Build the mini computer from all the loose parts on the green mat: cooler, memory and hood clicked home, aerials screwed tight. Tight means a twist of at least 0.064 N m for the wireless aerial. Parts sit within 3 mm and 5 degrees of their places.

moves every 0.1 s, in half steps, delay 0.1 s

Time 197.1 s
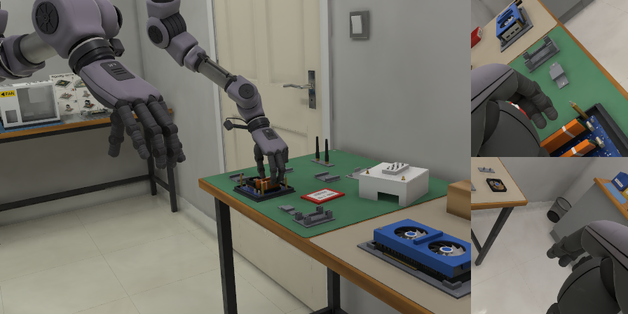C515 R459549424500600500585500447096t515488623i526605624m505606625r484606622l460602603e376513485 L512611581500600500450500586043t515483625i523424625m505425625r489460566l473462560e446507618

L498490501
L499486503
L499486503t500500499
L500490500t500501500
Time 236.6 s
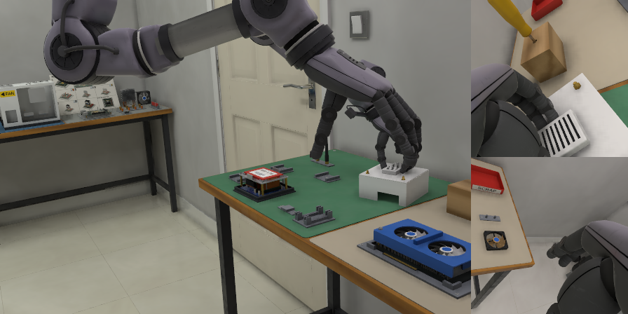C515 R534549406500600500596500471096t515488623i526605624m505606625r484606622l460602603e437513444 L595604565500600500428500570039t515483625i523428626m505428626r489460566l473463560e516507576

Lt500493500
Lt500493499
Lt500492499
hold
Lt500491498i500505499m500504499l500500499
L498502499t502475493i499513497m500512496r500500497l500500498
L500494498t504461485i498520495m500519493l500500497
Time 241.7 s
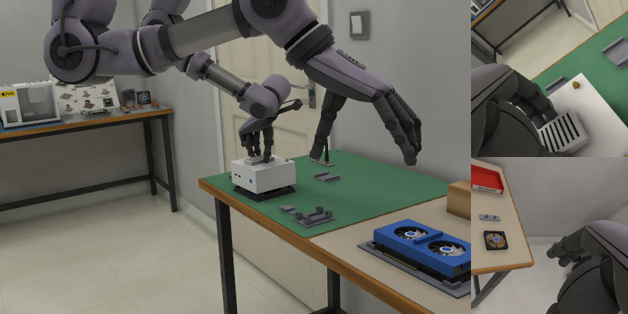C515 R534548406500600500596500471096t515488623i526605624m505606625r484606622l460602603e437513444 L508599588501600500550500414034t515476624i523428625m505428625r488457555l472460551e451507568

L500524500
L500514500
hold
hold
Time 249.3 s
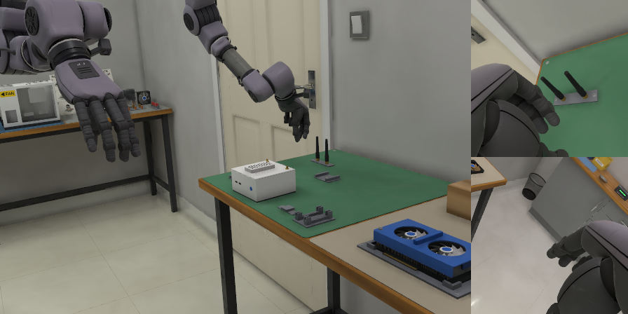C515 R443549439500600500568500426096t515488623i526605624m505606625r484606622l460602603e379513520 L543594629500600499447499415023t515471624i522434625m505433624r489460566l473462559e472499643

L579502557501544499500i500496501r500500501l500500501
L562504546500536500500
L541506530500524500500
L527508519499514499500
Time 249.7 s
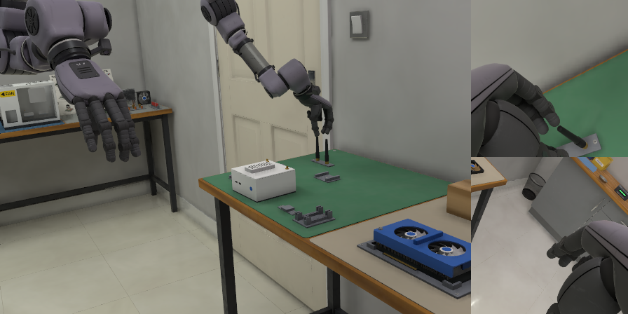C515 R443549439500600500568500426096t515488623i526605624m505606625r484606622l460602603e379513520 L561594641500600500422500437027t515474625i522433625m505432625r489460566l473462559e485493651

hold
L503502503
hold
hold
L500510500
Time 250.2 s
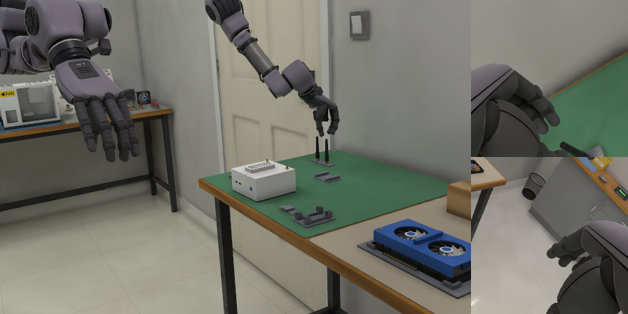C515 R443549439500600500568500426096t515488623i526605624m505606625r484606622l460602603e379513520 L564595644500600499418500443027t515474625i522433625m505432625r489460566l473462559e487492651

L500524500503498500500
L500544497
L500562497
L500570500
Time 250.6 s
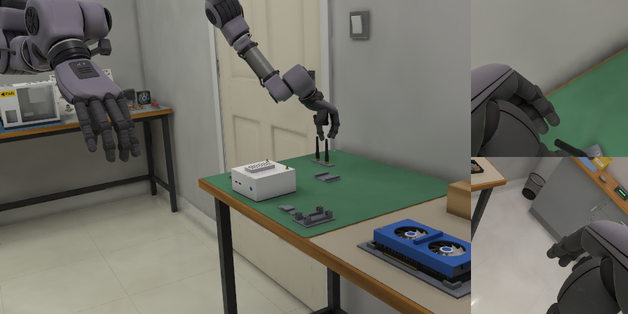C515 R443549439500600500568500426096t515488623i526605624m505606625r484606622l460602603e379513520 L564600644500600500419500442027t515474625i522433625m505432625r489460566l473462559e487496646

L500564500t500497500i500502500m500502500
L499546499t500494500i500505500m500505500
L499526499500502500500t500494500m500505500
L499512501t500495500i500505500m500505500
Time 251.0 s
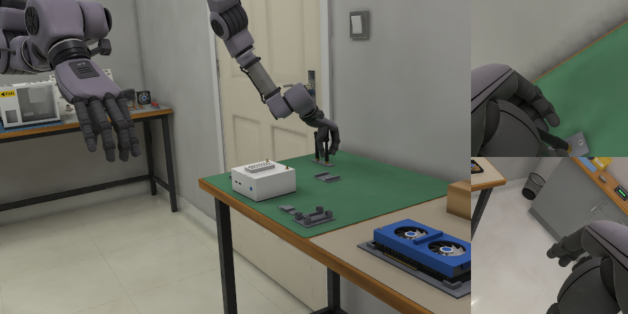C515 R443548439500600500568500426096t515488623i526605624m505606625r484606622l460602603e379513520 L565614643500600500419500442023t515472625i522434625m505434625r489460566l473462559e492504633

L501504501500498500500t500495500i500505500m500505500
Lt500495500i500505500m500505500
L500500500t500495500i499505500m500505500
Lt500495500i499506500m500506500
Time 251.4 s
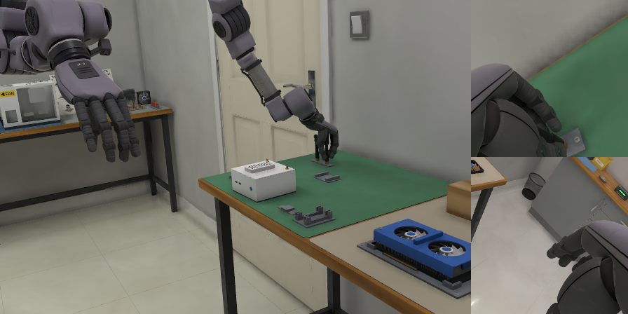C515 R443549439500600500568500426096t515488623i526605624m505606625r484606622l460602603e379513520 L564615643500600500419500442010t515466625i522441625m505441626r489460566l473462559e493505631

Lt499500500i499506500m500501500
Li499506499m500500499
Lt500491497i500503499m500504498r500500499
Lt502483495i500504498m500508497r500500497l500500497
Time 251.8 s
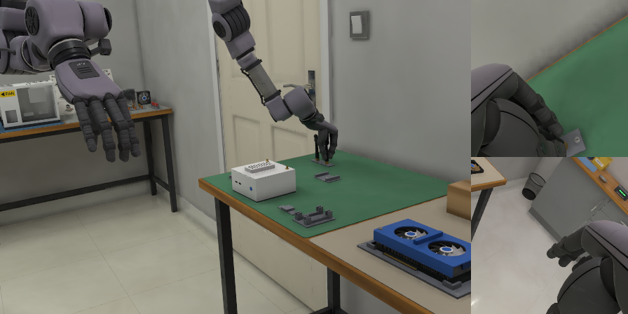C515 R443549439500600500568500426096t515488623i526605624m505606625r484606622l460602603e379513520 L564615644500600500419500442007t515465625i521445626m505442626r489460566l473462559e493505631

Lt502483495
Lt502485495i500505497r500500497
Lt501487495i499506497m500508496r500500497l500500498
Lt501487496l500500498
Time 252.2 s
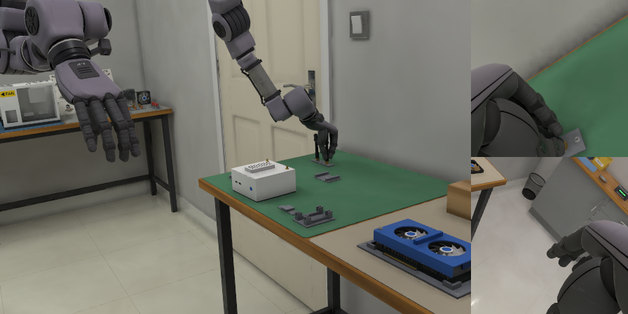C515 R443549439500600500568500426096t515488623i526605624m505606625r484606622l460602603e379513520 L564615644500600500419500442004t515462625i521445626m505442626r489460563l473462556e493505631

Lm500509496r500500497l500500498
L500498500
L500490500r500499497l500499498
L500478500
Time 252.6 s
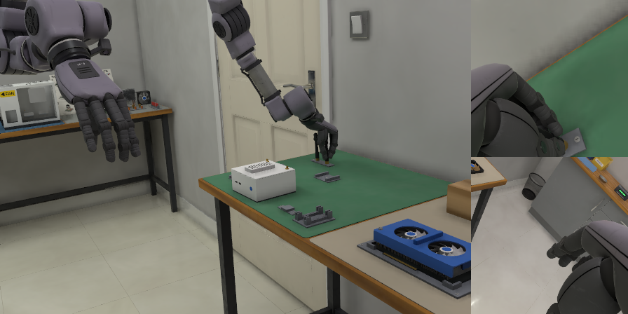C515 R443549439500600500568500426096t515488623i526605624m505606625r484606622l460602603e379513520 L564615644500600500419500442004t515463625i521445625m505443626r489460560l473462554e493505631

L499462496500498500500
L494450489500494500500r500499498l500499498
L482448470500482500500t502486495
L468452450500468500500t502484494i499507497m500510495r500499499
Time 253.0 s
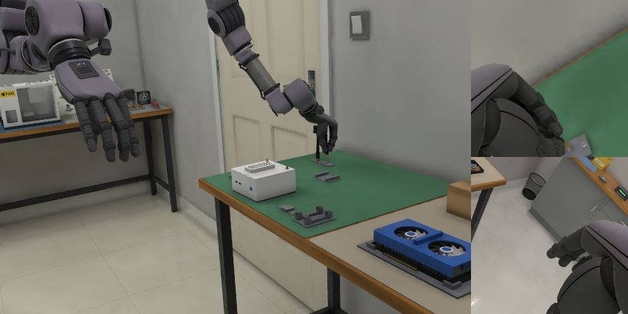C515 R443549439500600500568500426096t515488623i526605624m505606625r484606622l460602603e379513520 L564608642500600500420500440004t515463625i521445625m505443626r488459557l473461552e488501639

L452460423500452500500t502483493i499508497r500499499l500499499
L440470405500440500500t502482493i499509497m500511495
L434476394500434500500
L430478387501428501500
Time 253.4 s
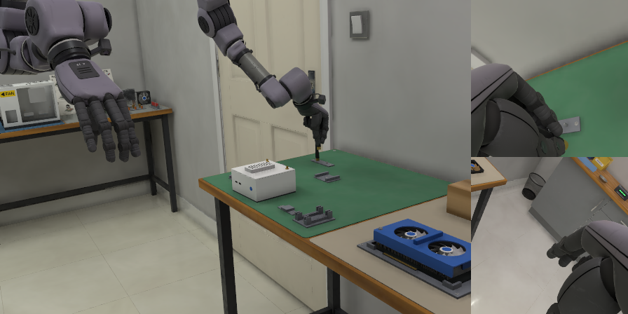C515 R443549439500600500568500426096t515488623i526605624m505606625r484606622l460602603e379513520 L554599628500600500443501418003t516462624i521445625m505443626r488457556l472460551e481503638

L431480385501428501500
L431482385499428501500
L433486392500430500500
L438492398501434501500
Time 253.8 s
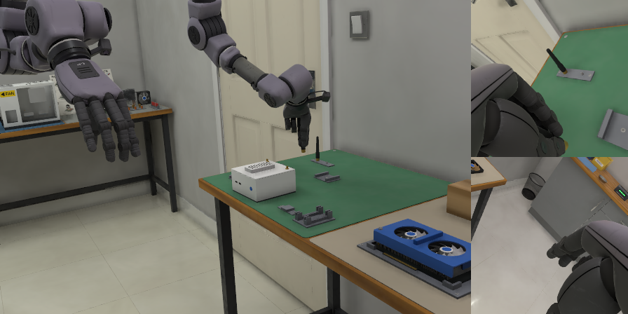C515 R443548439500600500568500426096t515488623i526605624m505606625r484606622l460602603e379513520 L539594604500600500493500400003t516462624i521445625m505443626r488457555l472460551e474511618

L448502411501446501500
L461510432500458500500
L475514460500472500500t501485495i499507497m500510495
L489514480499486501500t500488496i500506498m500509496
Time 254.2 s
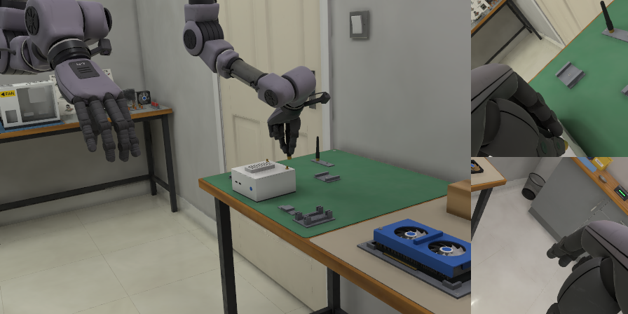C515 R443548439500600500568500426096t515488623i526605624m505606625r484606622l460602603e379513520 L528594586500600500532500405003t516462624i521445625m505443626r488457555l472460551e473514602

L496510493
Lm500508496
Lt501487496
hold
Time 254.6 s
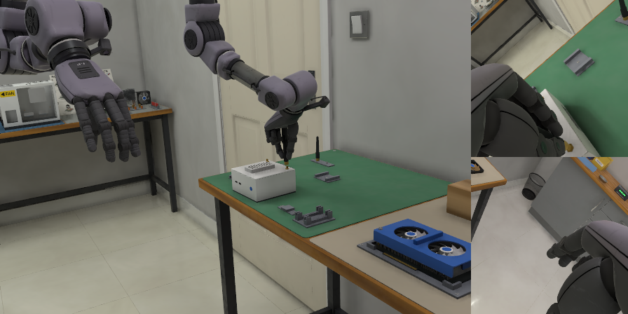C515 R443549439500600500568500426096t515488623i526605624m505606625r484606622l460602603e379513520 L526596584500600500538500408004t515463625i521445625m505443626r488457555l472460551e474514599

hold
L501500499501500501500
L504502499506500503500
L504506499506500503500t501488496i500505498
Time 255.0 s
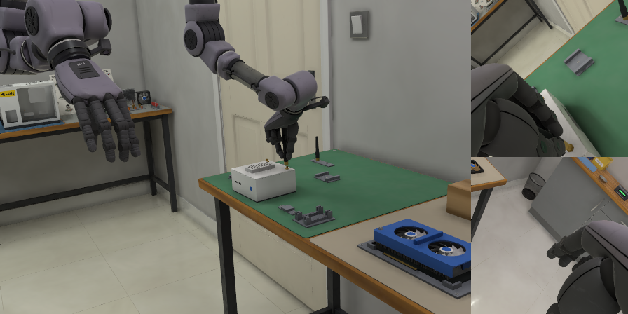C515 R443549439500600500568500426096t515488623i526605624m505606625r484606622l460602603e379513520 L526596584499600500538500408004t515463625i521445625m505443626r488457555l472460551e474514599

L503510500503500503500
L501510501503500503500t501489496
L501508499
L501504499
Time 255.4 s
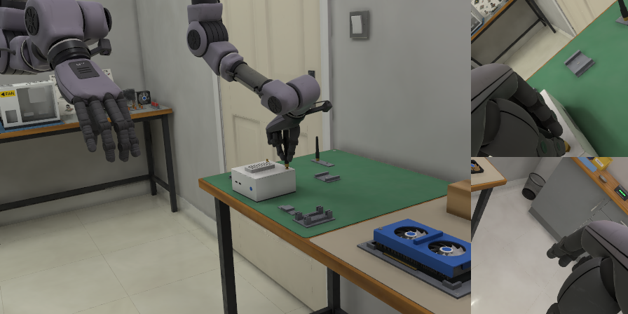C515 R443549439500600500568500426096t515488623i526605624m505606625r484606622l460602603e379513520 L526598584497600503538504408004t516463625i521445625m505443626r488457555l472460551e477515597

hold
L500500500
hold
hold
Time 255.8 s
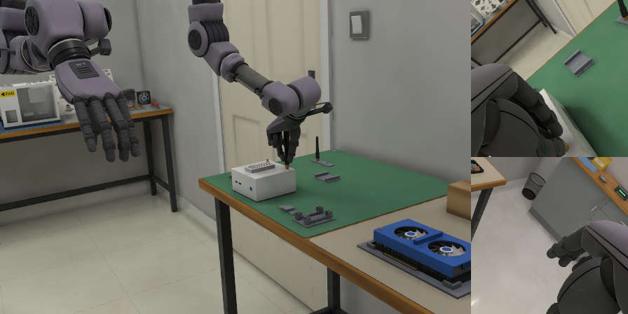C515 R443549439500600500568500426096t515488623i526605624m505606625r484606622l460602603e379513520 L527598584497600504538505408004t516463624i521445625m505443626r488457555l472460551e477515596

hold
L500500500500524500500t501487496
L499500499500552500500
L497502497499582499500
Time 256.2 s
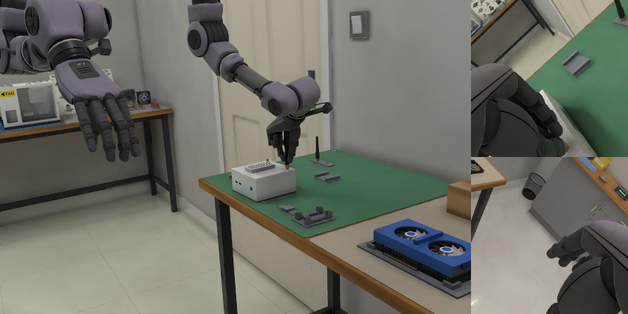C515 R444549439500600500568500426096t515488623i526605624m505606625r484606622l460602603e379513520 L527598584497600504532505405004t516463624i521445625m505443626r488457555l472460551e476515596

L497502497499604499500t500486495i499507497m500509496
L497500497501614499500t500484495
L497500497501616499500t501484494i499508497
L496500499499618499500
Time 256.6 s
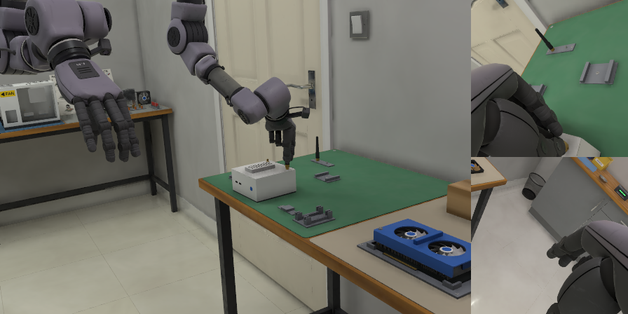C515 R443549439500600500568500426096t515488623i526605624m505606625r484606622l460602603e379513520 L526598583500600505464504407003t516463624i521445625m505443626r488457555l472460551e460512601

L496500499499618499500t501484494m500510495
L497500500499618499500
L496500501499616499500
L496500501499620499500
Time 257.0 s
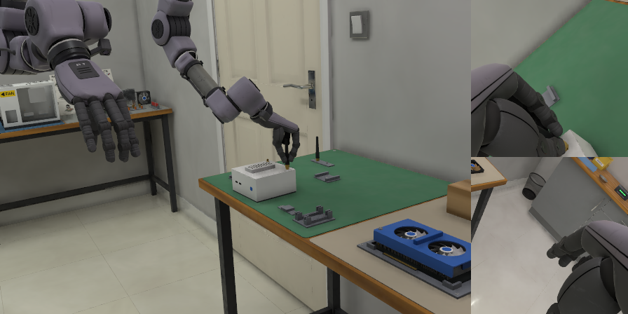C515 R443549439500600500568500426096t515488623i526605624m505606625r484606622l460602603e379513520 L526598583503600503406504467003t516462624i521445625m505443626r488457555l472460551e449506617

L496500501497612500500
L497500503497584500500
L499500501497550500500
L499500501499534501500
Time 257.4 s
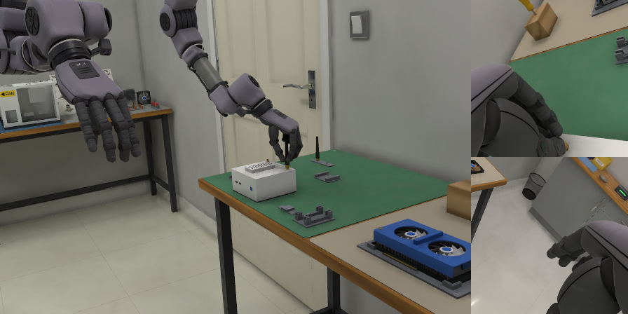C515 R443549439500600500568500426096t515488623i526605624m505606625r484606622l460602603e379513520 L525598583505600500409505542003t516462624i521445625m505443626r488457555l472460551e454500634

L499500501500530503500t500489497i500505499m500508497e499498501
L501500501501528501500t500488496i500505498
L500500500501530499500t500486495i500507497m500509496
L499502501501530499500t500484494
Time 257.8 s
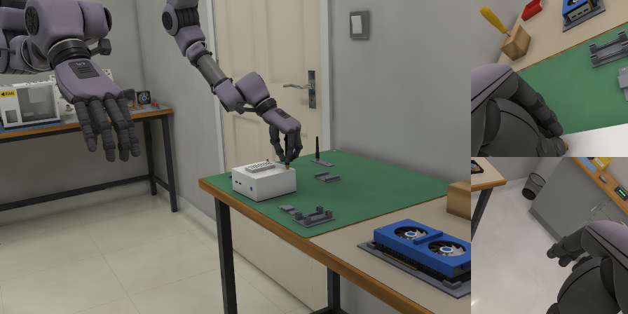C515 R443548439500600500568500426096t515488623i526605624m505606625r484606622l460602603e379513520 L525598583504600498422504562004t516463625i521445625m505443626r488457555l472460551e455500636

L499502501500534500500t500488496i500505498m500507496
L499502501501542501500m500508496
L499502501501548501500t500486495i500506498
L499500501500552500500t500485495i499507498m500509496
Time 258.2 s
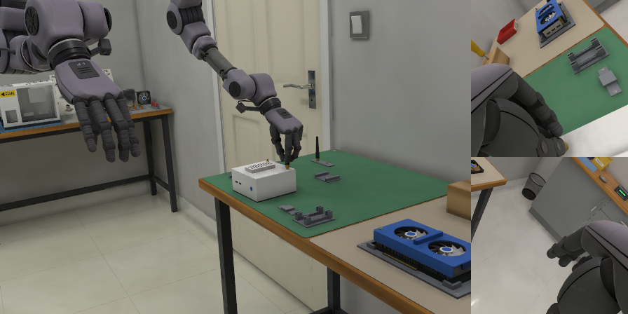C515 R443549439500600500568500426096t515488623i526605624m505606625r484606622l460602603e379513520 L525598583504600498440504580004t516463625i521445625m505443625r488457555l472460551e459499640

L499500501499556501500t500484494m500510495
L500502503500572503500
L500502503501592501500
L500500503499606501500
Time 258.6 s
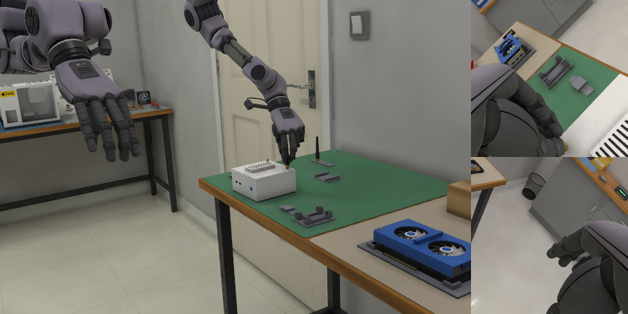C515 R443549439500600500568500426096t515488623i526605624m505606625r484606622l460602603e379513520 L525598584503600497480504598003t515462624i521446625m505443625r488457555l472460551e474496646

L501500501500612503500
L503502503500614503500
L503502503501616501500
L504502501501616501500
